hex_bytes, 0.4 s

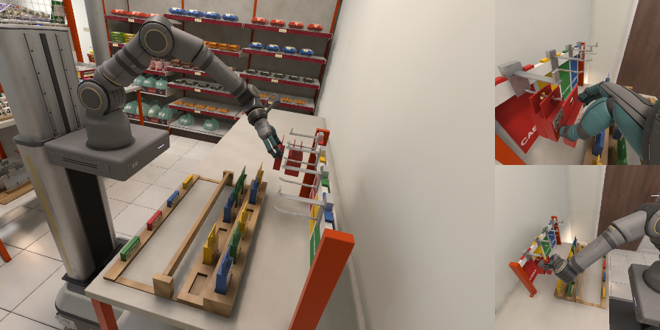R 137 308 675, 69 71 -16, -23 0 -97, 45, tips 13 10 105, 18 67 106, 3 68 105. Base. Camera 1313, 5 48 87, 99 -11 0

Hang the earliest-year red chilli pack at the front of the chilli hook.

8FB7F193D80C82E7E5A04800800800800800800800800800800800800
